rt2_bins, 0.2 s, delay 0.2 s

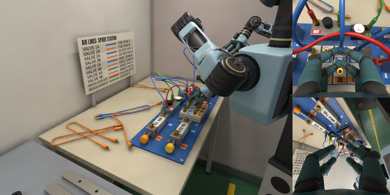R 394 -232 289, 11 64 -76, -98 17 0, 26, tips 18 -21 131, 19 21 131, -19 21 131, -19 -21 131. L 374 30 82, 58 28 -77, 48 -88 4, 6, tips 18 10 130, 19 -13 130, -19 -4 130, -19 5 130. Base. Camera -250 705 495, 79 -47 -40, -52 -85 -2

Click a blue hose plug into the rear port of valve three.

0 128 128 128 128 128 128 195 128 128 128 128 128 128 128 128 128 128 128 128 128 128 128 128 128 128 215 128 134 128 128 122 129 128 121 128 128 134 128 128 128 128
